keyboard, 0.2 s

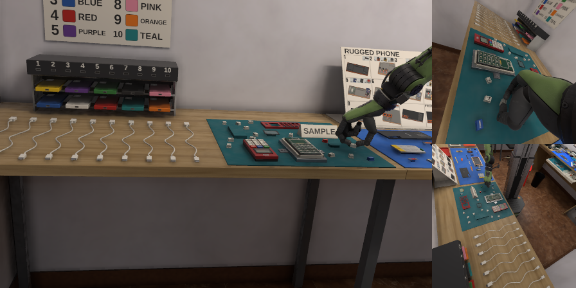R 408 334 1082, 2 100 -2, -92 2 40, 4, tips 18 33 107, 18 59 108, 6 45 65, -10 42 58. Base. Camera 355, 2 31 95, 100 -7 0

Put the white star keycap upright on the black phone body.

> r2 x3
